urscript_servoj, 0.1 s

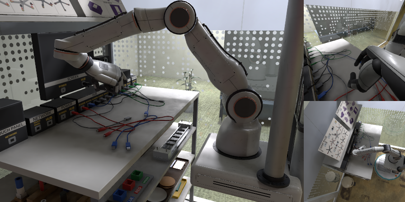R joints -17 31 79 -85 130 130, 619 -30 127, 27 -48 -84, -84 -54 4, 15, tips 25 41 155, 25 93 156, 9 62 105, -14 57 94, -30 55 85. Torso joints 442. Base. Camera 2 884 415, 39 -87 -30, -91 -41 -1
servoj([-0.2939, 0.5486, 1.3728, -1.4778, 2.2694, 2.2727])
rq_move(227)
set_thumb([0.025, 0.041, 0.155])
set_index([0.025, 0.093, 0.156])
set_middle([0.009, 0.062, 0.105])
set_ring([-0.014, 0.057, 0.094])
set_little([-0.030, 0.055, 0.085])
set_torso([0.442])
set_base([0.000, 0.000, 0.0000])

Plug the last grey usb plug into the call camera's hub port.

servoj([-0.2829, 0.6063, 1.3240, -1.4678, 2.3993, 2.3214])
set_thumb([0.024, 0.040, 0.155])
set_index([0.025, 0.092, 0.156])
set_middle([0.009, 0.063, 0.105])
set_base([0.000, 0.000, 0.0001])
